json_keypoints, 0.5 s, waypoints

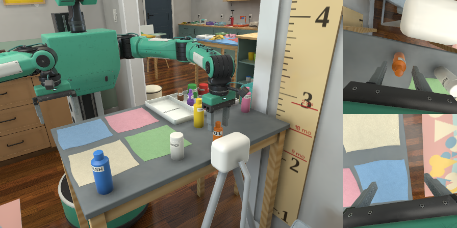R 450 -219 131, 0 0 -100, 0 -100 0, 110. L 808 230 89, 0 -1 -100, 0 -100 1, 58. Base. Camera 1374 -317 489, -77 49 -41, 55 83 -5
{"right": {"points": [450.3, -219.2, 251.1, 450.1, -154.2, 131.1, 450.1, -284.2, 131.2]}, "left": {"points": [807.0, 231.0, 208.9, 807.7, 191.4, 89.1, 807.4, 269.3, 88.7]}, "base": [0.0, 0.0, 0.000]}

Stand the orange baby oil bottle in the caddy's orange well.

{"right": {"points": [450.5, -219.8, 251.0, 450.4, -154.8, 131.0, 450.3, -284.8, 131.0]}, "left": {"points": [806.3, 231.9, 176.7, 807.3, 192.6, 56.8, 807.0, 270.5, 56.6]}}
